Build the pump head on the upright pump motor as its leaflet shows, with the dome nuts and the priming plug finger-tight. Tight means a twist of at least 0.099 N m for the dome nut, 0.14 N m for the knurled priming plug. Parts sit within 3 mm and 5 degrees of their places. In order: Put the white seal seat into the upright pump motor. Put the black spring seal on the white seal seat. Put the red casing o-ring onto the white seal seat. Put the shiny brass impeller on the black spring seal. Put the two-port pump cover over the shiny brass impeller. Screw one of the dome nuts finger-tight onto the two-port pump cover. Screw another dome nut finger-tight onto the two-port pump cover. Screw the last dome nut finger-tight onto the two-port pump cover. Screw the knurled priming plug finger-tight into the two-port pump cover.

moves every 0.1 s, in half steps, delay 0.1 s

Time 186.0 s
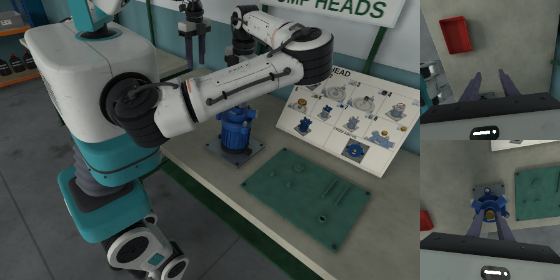C539 R526607435500600501567500426035e545542362 L488603504500600500571500570052e413534512

R500500500500394498465
R498500500500432498500
hold
R500500500500496500500
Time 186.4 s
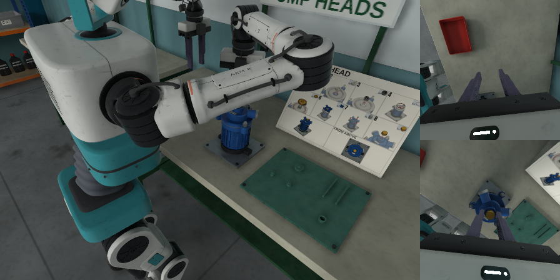C539 R526607435500600500598500478035e546543362 L488603504500600500571500570052e413534512

hold
hold
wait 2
R500500500500550502500
R500500500500598502500e496486500
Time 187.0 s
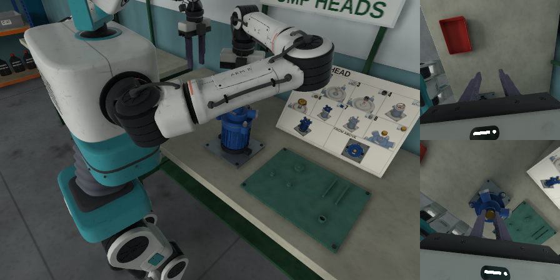C539 R526608435500600500597500475025e546543362 L488603504500600500571500570052e413534512

R500500500500614500500
R500500500500614500500
R500500500500616502500e494482498
R500500500502616500500
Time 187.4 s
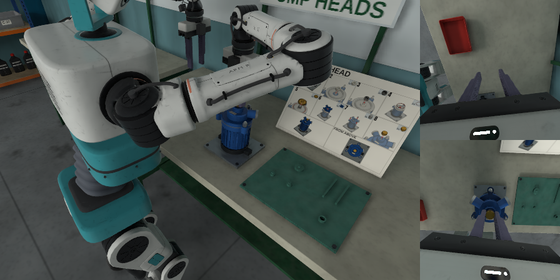C539 R526608435500600500544500410025e545539362 L488603504500600500571500570052e413534512

R500500500500616500500
R500500500500616500500
R500500500502616500500e494480498
R500500498502616500500
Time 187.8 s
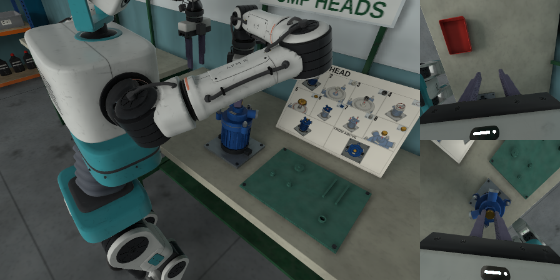C539 R526608435500600500460500409025e543535362 L488603504500600500571500570052e413534512

R500500498500616500500
R500500498500616500500e490476499
R500500498500616500500
R500500498500616500500
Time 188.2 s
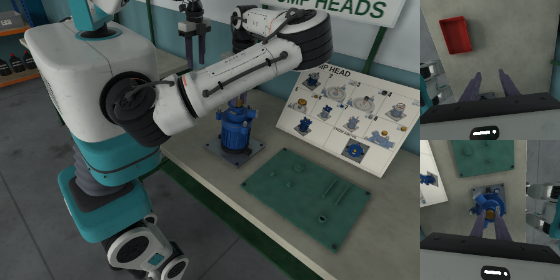C539 R526608435500600500407500462025e542532362 L488603504500600500571500570052e413534512

R500500498500616500500e488476501
R500500498500616500500
R498500498500616500500
R498500498500614500500e484472501
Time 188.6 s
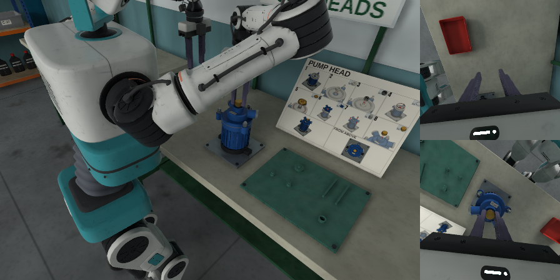C539 R526608435500600500412500547025e540527362 L488603504500600500571500570052e413534512

R498500498500614502500
R498500498500616502500
R498500500500616500500
R498500500500616500500e475466506
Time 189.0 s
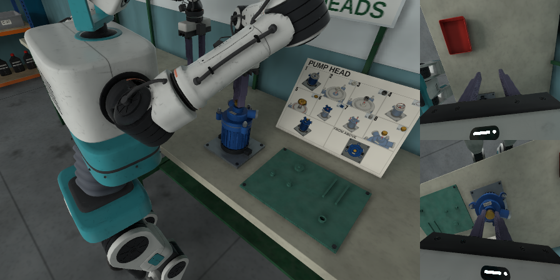C539 R526608435500600500490500599025e535520363 L488603504500600500571500570052e413534512

R498500500500616500500
R498500500500608500510
R498500500502566500500
R498500500500524500500
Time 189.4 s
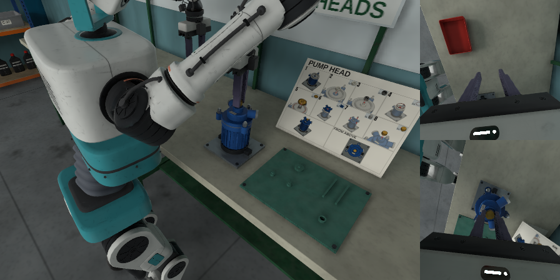C539 R526608435500600500564500576025e531514365 L488603504500600500571500570052e413534512

hold
hold
hold
R502500500500490500500
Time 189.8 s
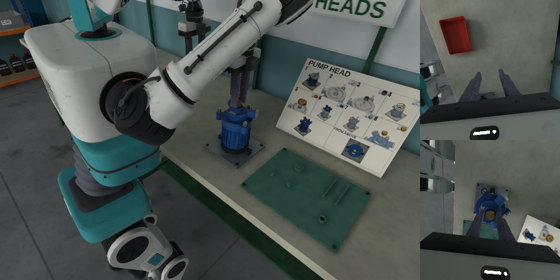C539 R526608435500600500568500573035e530514365 L488603504500600500571500570052e413534512

R500500500500450500500
R500500502500408500500
R500500500500388500500
R500500500500386500500e521526491
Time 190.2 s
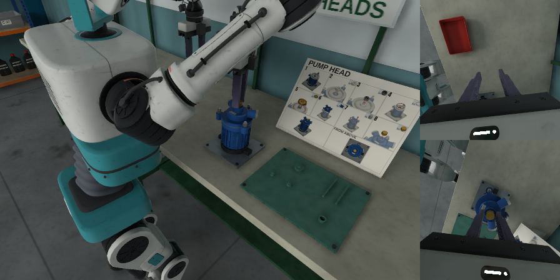C539 R526608435500600500527500596035e534519364 L488603504500600500571500570052e413534512

R500500500500384500500
R500500500500384500500
R500500500500384500500
R500500500500384500500e514524497
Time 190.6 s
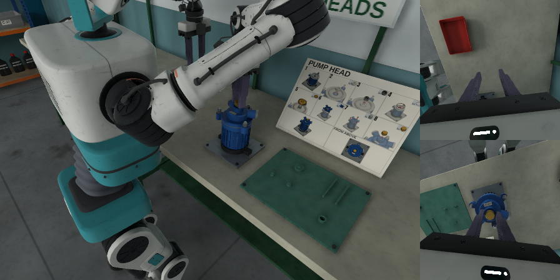C539 R526608435500600500444500583035e539525363 L488603504500600500571500570052e413534512

R500500500500384500500
R500500500500386500500
R500502500500386500500e510520497
R500502500500384500500
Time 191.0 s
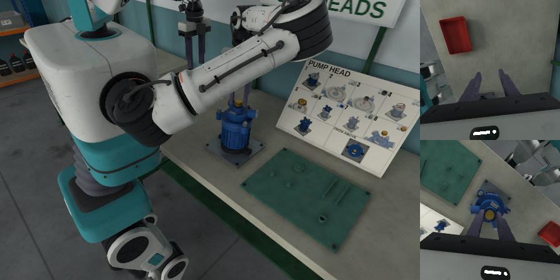C539 R526608435500600500401500511035e541530362 L488603504500600500571500570052e413534512

R500500500500384500500
R500500500500384500500
R500500500500384500500e506514498
R500500500500384500500
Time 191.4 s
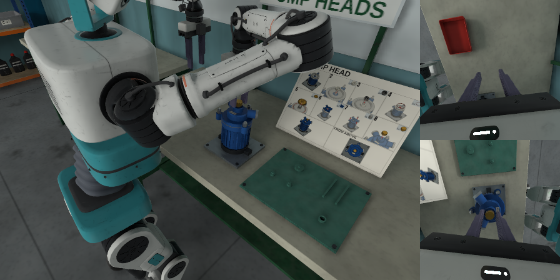C539 R526608435500600500428500430035e543534362 L488603504500600500571500570052e413534512

R500500500500384500500
R500502500500386500500
R500500500500386500500
R500500500500384498500e504512502
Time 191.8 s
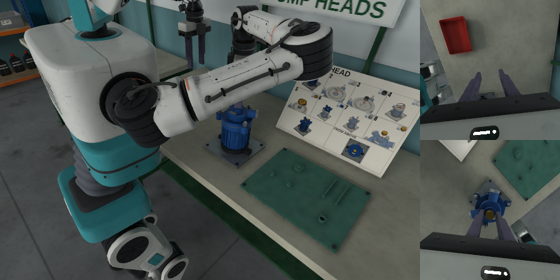C539 R526608435500600500507500400035e545539362 L488603504500600500571500570052e413534512

R500500500500384498500
R500500500500384500500
R500500500498384500500
R502500500498392498465e502510502
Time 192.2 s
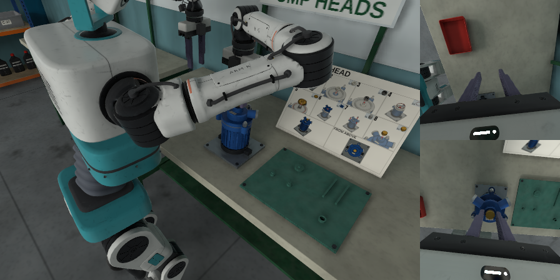C539 R526608435500600500581501441035e546543362 L488603504500600500571500570052e413534512

R500500500500432500500
R500500500500476500500
hold
hold
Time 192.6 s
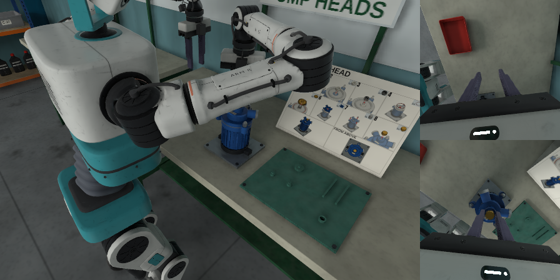C539 R526608435500600500598500479025e546543363 L488603504500600500571500570052e413534512

hold
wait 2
R500500500500548500500
R500500500500598500500
R500500500500614500500e496482498
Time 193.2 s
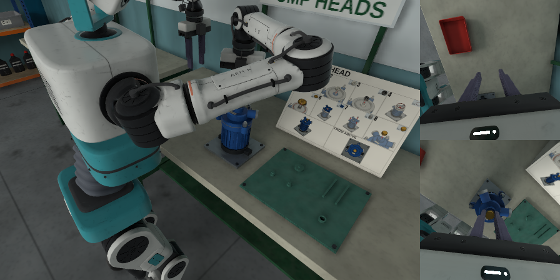C539 R526608435500600500589500455025e546542363 L488603504500600500571500570052e413534512

R500500500500616500500
R500500500500616500500
R500500500500616500500e494482498
R500500500500616500500
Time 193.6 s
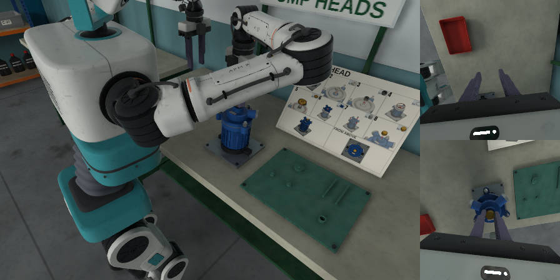C539 R526608435500600500524500403025e544538362 L488603504500600500571500570052e413534512

R500500500500616500500
R500500500502616500500e494480498
R500500500502616500500
R500500500500616500500
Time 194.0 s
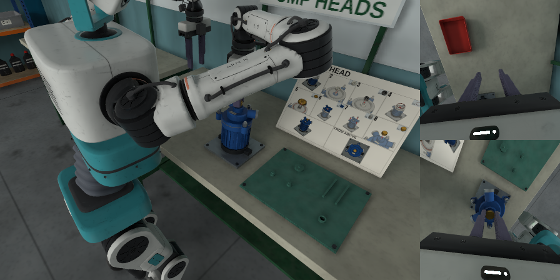C539 R526608435500600500450500414025e543536362 L488602504500600500571500570052e413534512

R500500500500616500500e490476499
R500500500502616500500
R500500498500614500500
R500500498500614500500e488476501
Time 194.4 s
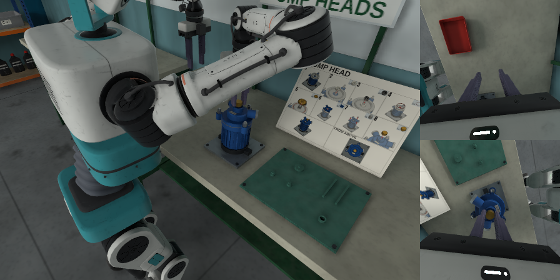C539 R526608435500600500400500494025e541530362 L488603504500600500571500570052e413534512

R500500498500616500500
R500500500500616500500
R498500500500616500500e484472503
R498500500500616500500
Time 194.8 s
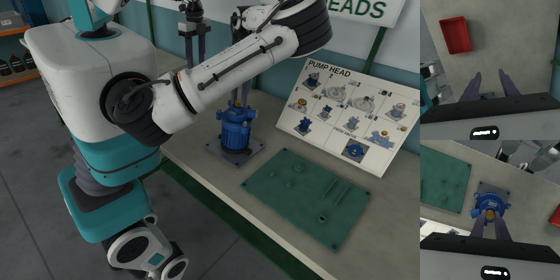C539 R526608435500600500431500572025e538524363 L488603504500600500571500570052e413534512

R498500500500616500500
R498500500502616500500
R498500500502616500500e478470504
R498500500500616502500
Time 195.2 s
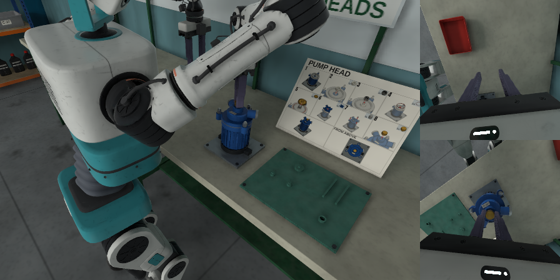C539 R526608435500600500511500599025e534518364 L488603504500600500571500570052e413534512

R498500500500608502510
R498500500500566500500
R498500500500522500500
hold
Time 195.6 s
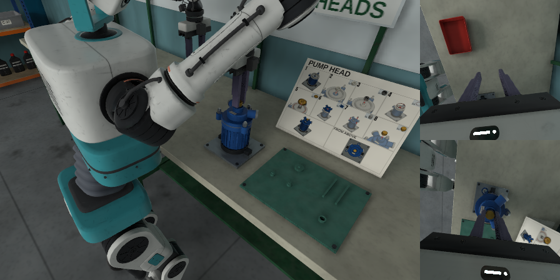C539 R526608435500600500567500574030e531515365 L488603504500600500571500570052e413534512

R500500500500492500500
R502500500500452500500
R502500500500408500500
R502500500500388500500e521524493
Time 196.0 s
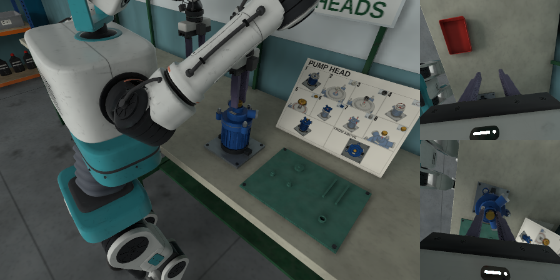C539 R526608435500600500547500588035e534518364 L488603504500600500571500570052e413534512

R500500500500384500500
R500500500500384500500
R500502500500384500500
R500500500500384500500
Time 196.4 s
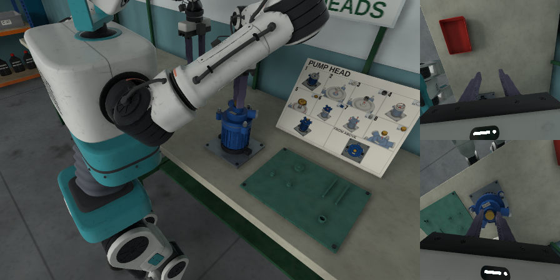C539 R526608435500600500473500596035e537522363 L488603504500600500571500570052e413534512

R500500500500386500500e512522495
R500500500502386500500
R500500500500384500500
R500500500500384498500
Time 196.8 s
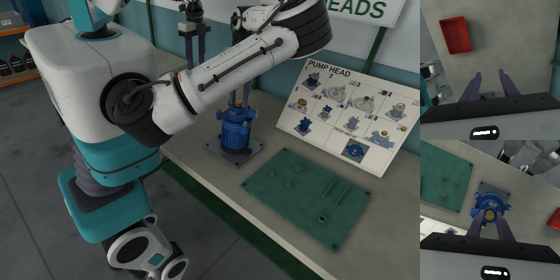C539 R526608435500600500409500542035e540528362 L488603504500600500571500570052e413534512

R500502500500384500500e510518499
R500502500500384500500
R502500500500384500500
R500500500500384500500
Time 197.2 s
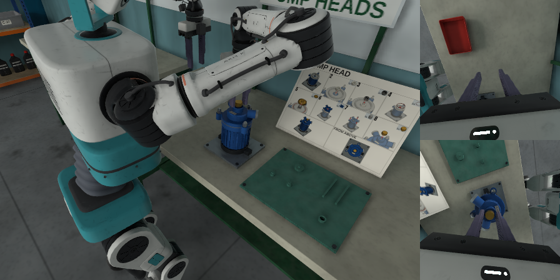C539 R526608435500600500415500447035e543534362 L488603504500600500571500570052e413534512

R500500500500386500500e506516500
R500500500500386500500
R500500500500384500500
R500500500500384498500
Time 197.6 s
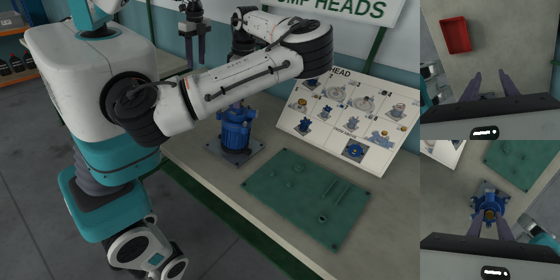C539 R526608435500600500485500401035e545538362 L488603504500600500571500570052e413534512

R500500500500384498500e502510502
R500500500498384500500
R500500500498384500500
R500500500500384500500
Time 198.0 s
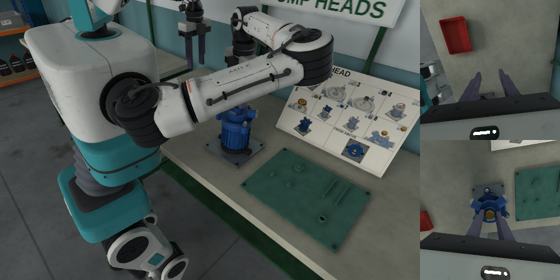C539 R526608435500600500567500425035e545542363 L488603504500600500571500570052e413534512

R500500500500392500465e502508502
R498500500500434500500
R500500500500476498500
hold
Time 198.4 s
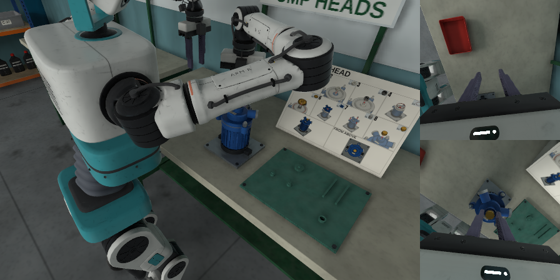C539 R526608435500600500598500478031e546543362 L488603504500600500571500570052e413534512

hold
hold
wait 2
R500502500500548500500
R500502500500594500500
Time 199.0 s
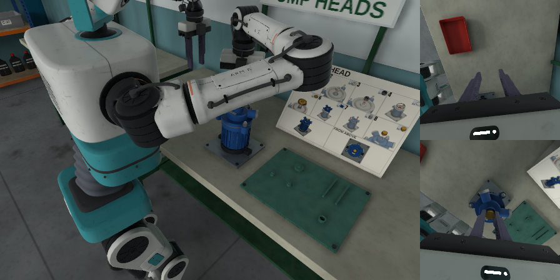C539 R526608435500600500598500479025e546543363 L488603504500600500571500570052e413534512

R500502500500610500500
R500502500500610500500e496484498
R500502500500610500500
R500502500500612500500
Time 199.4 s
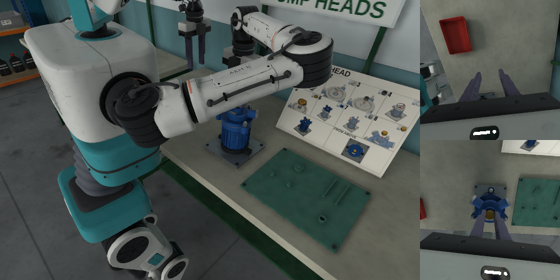C539 R526608435500600500547500412025e545540362 L488603504500600500571500570052e413534512

R500502500500612500500e494482498
R500502500500610500500
R500502500500610500500
R500502500502612500500
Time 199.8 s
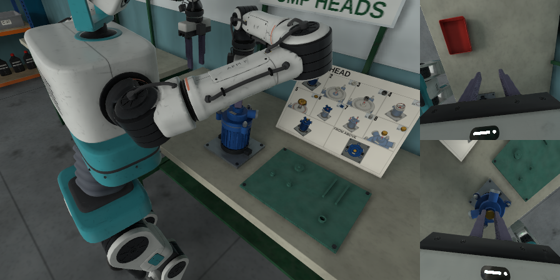C539 R526608435500600500466500406025e544536363 L488603504500600500571500570052e413534512

R500502500502612500500e492478499
R500502500500612500500
R500502500500610500500
R500500498502610500500
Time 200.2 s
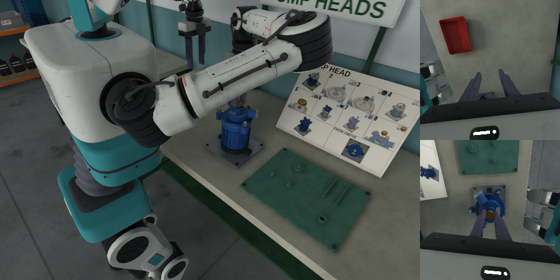C539 R526608435500600500407500462025e542532362 L488602504500600500571500570052e413534512

R500500498500612500500e490476499
R500500498500612500500
R500500500500610500500
R498500500500610500500e486476503
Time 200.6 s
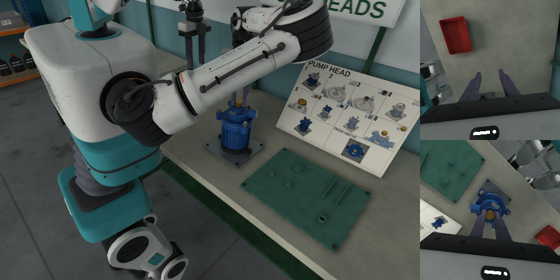C539 R526608435500600500410500544025e540528362 L488603504500600500571500570052e413534512

R498500500500612500500
R498500500500608502500
R498500500500594502500
R500500500500580500500e486478503
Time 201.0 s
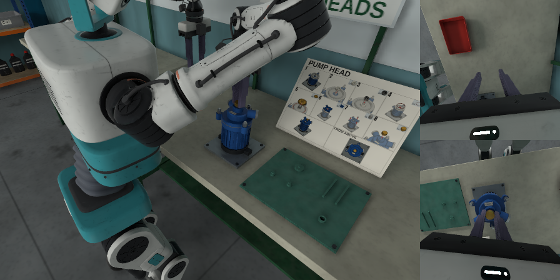C539 R526608435500600500469500595025e537523363 L488603504500600500571500570052e413534512

R500500500500572500500
R500500500500572500500
R500500500500572500500
R500500500500566500500
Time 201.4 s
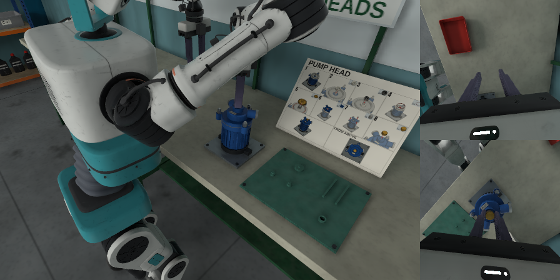C539 R526608435500600500523500597025e534519364 L488603504500600500571500570052e413534512

R500500500500542500500
hold
hold
R502500498500500500510
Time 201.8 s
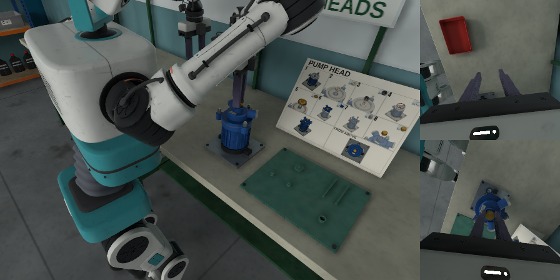C539 R526608435500600500546500589025e533518364 L488603504500600500571500570052e413534512

hold
hold
hold
R500496500
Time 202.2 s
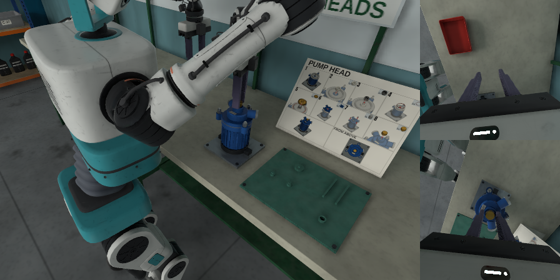C539 R526608435500600500546500589035e534518364 L488603504500600500571500570052e413534512

R498478500
R498458494
R500456470
R498462446500500500540
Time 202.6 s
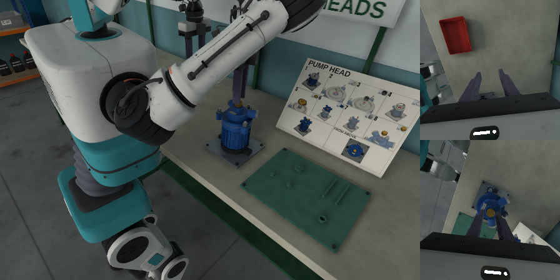C539 R526601432500600500546500589035e533515359 L488603504500600500571500570052e413534512

R497476424500500500540e497482424
R497486408498500500540
R497494402498500500540
R497498404498500502540e507524402
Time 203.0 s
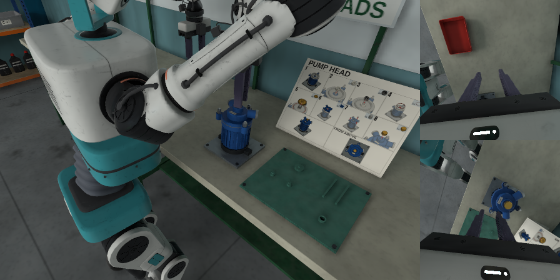C539 R525598414501600501546499589051e532513340 L488603504500600500571500570052e413534512

R498500414498500502529e510538411
R499500426e505534424
R498500446e500524446
R499500462e503522464
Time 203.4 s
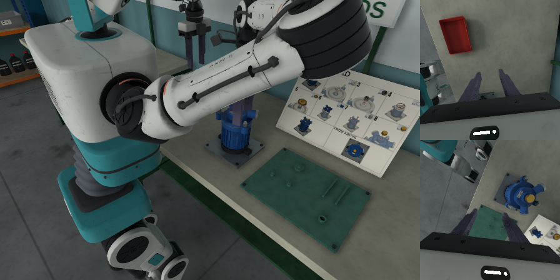C539 R525597398500600501546499589080e533520323 L488602504500600500571500570052e413534512

R499500480e503516482
hold
hold
hold
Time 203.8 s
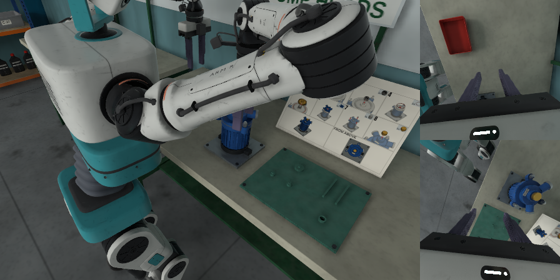C539 R525597395500600500546500589080e534522321 L488603504500600500571500570052e413534512

hold
hold
hold
hold
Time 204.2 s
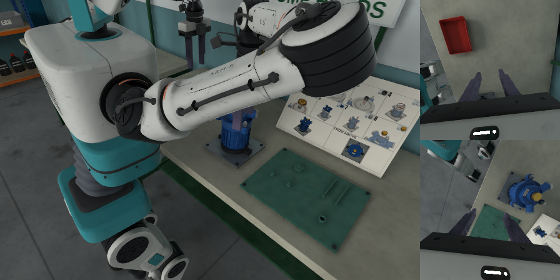C539 R525597395500600500546500589080e534522321 L488603504500600500571500570052e413534512

hold
hold
hold
hold
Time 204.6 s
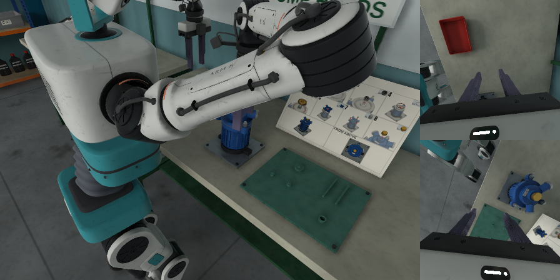C539 R525597395500600500546500589080e534522321 L488603504500600500571500570052e413534512

done
